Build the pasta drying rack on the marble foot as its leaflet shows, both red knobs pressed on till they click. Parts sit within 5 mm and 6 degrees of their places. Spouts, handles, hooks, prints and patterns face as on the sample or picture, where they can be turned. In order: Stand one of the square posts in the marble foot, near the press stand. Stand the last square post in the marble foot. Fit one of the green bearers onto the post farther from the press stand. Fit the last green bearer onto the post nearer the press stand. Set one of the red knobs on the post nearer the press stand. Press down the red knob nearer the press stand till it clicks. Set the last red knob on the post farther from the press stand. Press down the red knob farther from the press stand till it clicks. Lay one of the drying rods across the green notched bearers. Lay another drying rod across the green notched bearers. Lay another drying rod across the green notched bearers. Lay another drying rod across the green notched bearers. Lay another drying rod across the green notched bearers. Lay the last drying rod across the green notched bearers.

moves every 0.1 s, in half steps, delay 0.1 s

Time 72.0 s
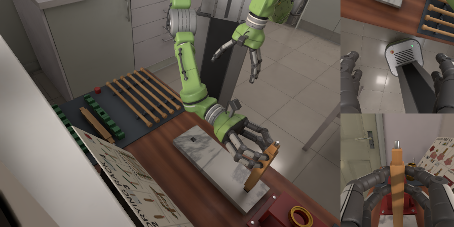C547 R568618327563503422422499437017t518484646i518517646m482516646r482484646e520593449 L565612413486599498421490561126t518574647i518426647m482426647r482574647e618583469

R499510503
R500512504
R500516504
R500520504
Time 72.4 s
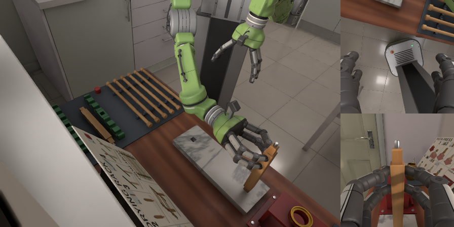C547 R567619327563503422422499437017t519484646i518517646m482516646r482484646e520593449 L565612413486599498421490561126t518574647i518426647m482426647r482574647e618583469

R499524503
R498528505
R498534505
R498538505t500526486i500464479r500535480
